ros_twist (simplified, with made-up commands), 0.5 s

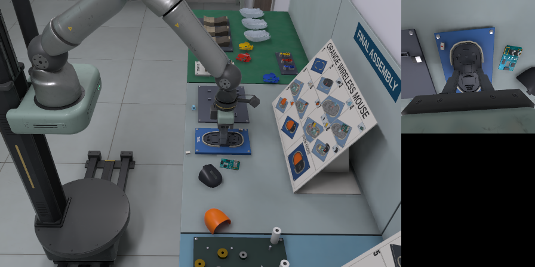R 588 -128 831, -1 0 -100, 0 -100 0, 42. Base. Camera 494 -1045 1648, 2 75 -66, 100 0 2

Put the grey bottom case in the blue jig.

twist: {linear: {x: 0.000, y: 0.000, z: -0.001}, angular: {x: 0.01, y: -0.01, z: 0.00}}
gripper: {position: 0.047}
cmd_vel: {linear: {x: 0.000, y: 0.000}, angular: {z: 0.000}}
